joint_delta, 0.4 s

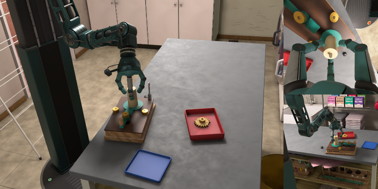R joints -15 8 99 -35 -86 -124, 465 37 119, 1 -1 -100, -70 71 -1, 51, tips 0 -34 152, 29 17 152, -29 17 153. Torso joints 821. Base. Camera 1246 -664 747, -61 59 -52, 73 68 -7

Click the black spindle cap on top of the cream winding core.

R500507535501466476493t500505500i495497500m505497500 B500500500
